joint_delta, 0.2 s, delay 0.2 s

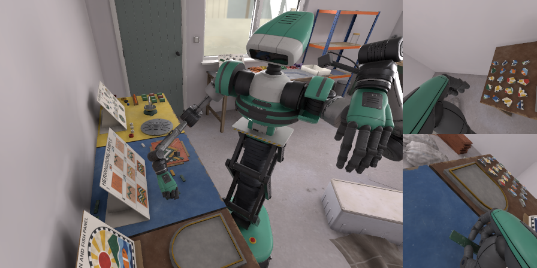R joints 23 33 -26 75 74 -69 -66, 472 -213 39, -4 2 -100, 34 94 1, 4, tips 18 33 106, 18 59 108, 6 45 63, -10 42 56, -22 41 51. L joints 83 58 -33 106 66 -115 40, 446 319 563, 0 0 -100, -98 -19 0, 96, tips 15 12 123, 21 -106 124, 4 -106 125, -13 -107 122, -28 -104 102. Torso joints 382. Base. Camera 942 268 837, -69 -48 -55, -58 81 3

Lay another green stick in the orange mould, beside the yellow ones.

R192651682716581618601496t501505498i501494497m500500500r500501500l500500500 B500500500
